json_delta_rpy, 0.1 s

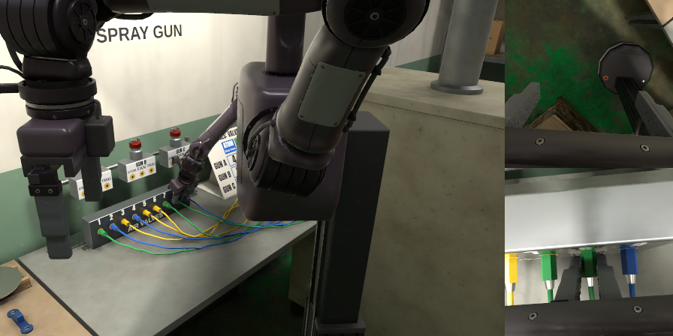R 341 -667 68, 34 -34 -87, -70 -71 0, 16. L 329 392 604, 0 0 -100, 0 -100 0, 110. Base. Camera 170 815 846, -8 -91 -40, -100 7 3

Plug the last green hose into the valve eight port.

{"right": {"position": {"x": -2.6, "y": 1.9, "z": -0.9}, "grip": 0.00}, "left": {"position": {"x": 1.0, "y": -1.2, "z": 0.1}, "rotation": {"roll": 0.1, "pitch": 0.1, "yaw": 0.0}}, "base": {"forward": 0.4, "left": -0.4, "turn_left": 0.0}}
